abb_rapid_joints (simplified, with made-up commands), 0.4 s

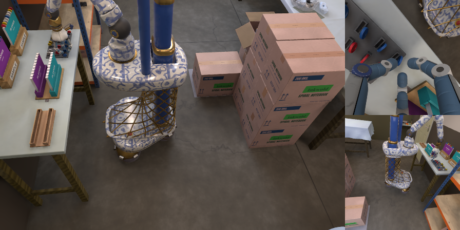R joints 30 31 8 122 -7 28 -125, 413 -152 822, 0 1 -100, -29 96 1, 20, tips 0 -18 147, 16 9 147, -16 9 146. Torso joints 513. Base. Camera -18 1177 1915, -12 -58 -80, -99 12 6
MoveAbsJ [30.2,31.1,7.5,121.8,-6.8,27.6,-124.6], v10, fine, tool0;
g_MoveTo 20.4;
Set_thumb [0.0,-18.2,146.7];
Set_index [16.0,9.0,146.9];
Set_middle [-15.7,8.7,146.4];
Set_torso [513.4];
Set_base [0.0,0.0,0.0];

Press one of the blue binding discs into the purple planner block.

MoveAbsJ [29.5,33.8,6.9,121.6,-7.5,25.1,-123.8], v50, fine, tool0;
Set_thumb [0.0,-18.3,145.9];
Set_index [16.3,8.3,147.0];
Set_middle [-15.1,8.8,146.5];
Set_base [-0.1,0.0,0.0];
